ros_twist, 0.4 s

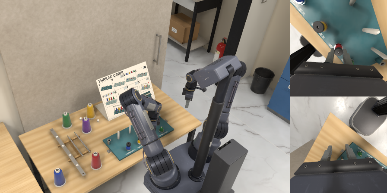R 386 -333 181, 0 0 -100, -65 76 0, 44. L 402 -49 65, 0 0 -100, 76 -65 0, 27. Base. Camera -525 847 1436, 58 -51 -64, -62 -78 7

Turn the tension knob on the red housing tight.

right_twist: {linear: {x: 0.000, y: 0.000, z: 0.000}, angular: {x: 0.00, y: 0.00, z: 0.00}}
right_gripper: {position: 0.044}
left_twist: {linear: {x: 0.000, y: 0.000, z: 0.000}, angular: {x: 0.00, y: 0.00, z: -1.90}}
left_gripper: {position: 0.012}
cmd_vel: {linear: {x: 0.000, y: 0.000}, angular: {z: 0.000}}
